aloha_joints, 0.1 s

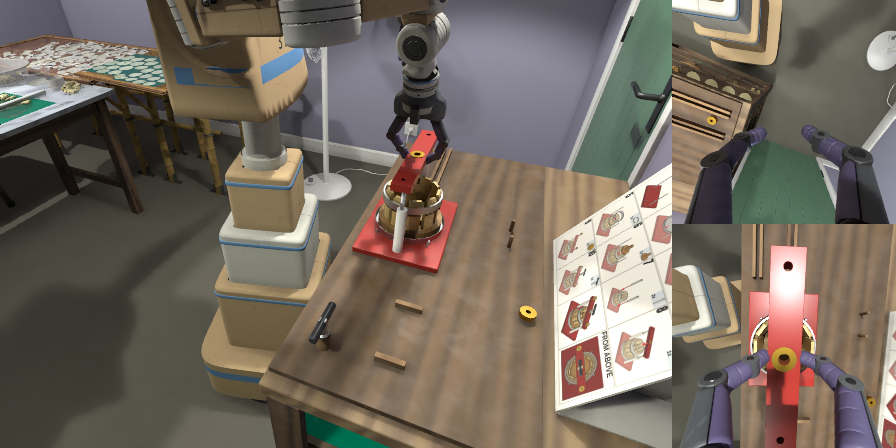R joints 104 45 -99 109 -72 10 172, 398 -233 1019, 9 24 -97, 96 -26 2, 31, tips 0 -24 145, 0 24 146. L joints 127 46 -123 112 -75 21 72, 364 336 1050, -1 0 -100, -18 98 0, 40, tips 0 29 146, 0 -28 147. Torso joints 560. Base. Camera 334 -966 1394, -11 79 -61, 99 13 0
[2.210, 0.798, -2.150, 1.950, -1.316, 0.358, 1.249, 0.32, 0.000, 0.029, 0.146, 0.000, -0.028, 0.147, 1.810, 0.784, -1.726, 1.909, -1.264, 0.175, 2.994, 0.25, 0.000, -0.024, 0.145, 0.000, 0.024, 0.146, 0.560, 0.000, 0.000, 0.000]

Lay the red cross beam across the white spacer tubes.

[2.209, 0.800, -2.150, 1.955, -1.314, 0.355, 1.252, 0.32, 0.000, 0.029, 0.146, 0.000, -0.028, 0.147, 1.795, 0.787, -1.713, 1.906, -1.268, 0.175, 2.987, 0.13, 0.000, 0.006, 0.131, 0.000, -0.019, 0.122, 0.561, 0.000, 0.000, 0.000]
